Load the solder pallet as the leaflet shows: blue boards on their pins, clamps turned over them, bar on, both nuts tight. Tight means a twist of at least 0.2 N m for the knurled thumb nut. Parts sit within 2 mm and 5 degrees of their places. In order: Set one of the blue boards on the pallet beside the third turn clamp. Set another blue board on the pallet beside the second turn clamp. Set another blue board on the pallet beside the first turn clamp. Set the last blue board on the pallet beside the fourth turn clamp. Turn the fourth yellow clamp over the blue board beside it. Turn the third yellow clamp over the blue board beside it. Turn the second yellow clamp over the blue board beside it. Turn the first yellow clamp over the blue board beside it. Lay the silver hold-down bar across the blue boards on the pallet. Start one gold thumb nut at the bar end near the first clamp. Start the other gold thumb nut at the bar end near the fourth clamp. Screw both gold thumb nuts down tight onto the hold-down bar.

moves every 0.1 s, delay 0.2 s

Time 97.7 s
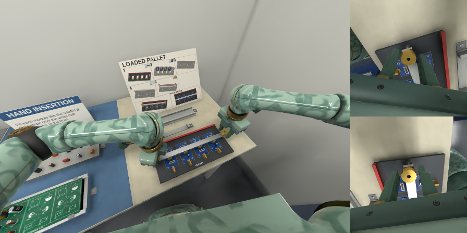C550 R556618323500600500545500411036e620551289 L481617293500600500516499599037e410569285 E490550

R500499499500480500500 L500500499500480500500
R500500499500456500500e500499500 L500500499500457500500
R500500500500443500500 L500499500500444500500
R500499500500440500500 L500499500500441500500
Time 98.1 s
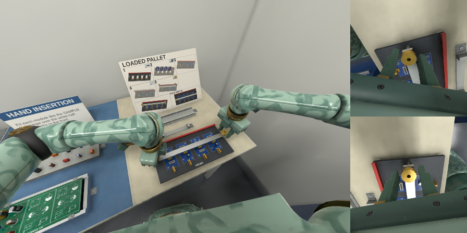C550 R557618323500600500549500413036e620551289 L481618293500600500512500599037e410568286 E490550

R500499499500440500500 L500499500500440500500e500487505
R500499500500440500500 L500499499500440500500
R500500500500440499500 L500499499500441500500
R500500500500439499500 L500499500500441500500
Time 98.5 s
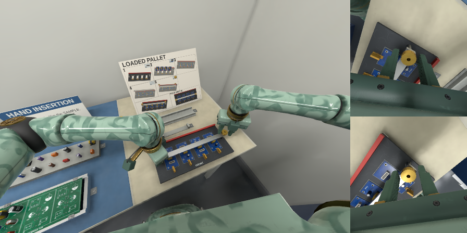C550 R556618323500600500599500488036e620552289 L481617293500600500428500569037e409562288 E490550

R500500499500439500500 L500500500500440500500e500489503
R500500499500440500500 L500500500500440500500
R500499500500440500500 L500499499500441500500
R500499500500440499500 L500499499500441500500
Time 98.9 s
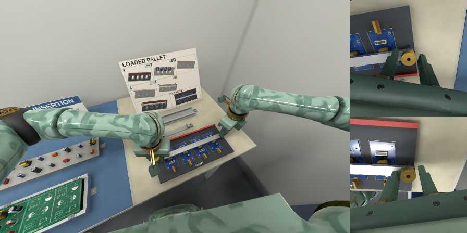C550 R557618323500600500572500570036e620553289 L481618293500600500401500489037e410556290 E490550

R500499500500440499500 L500500500500440500500e501489503
R500500499500440500500 L500500500500440500500
R500500499500440500500 L500499499500441500500
R500499500500440500500 L500499499500441500500e501489502
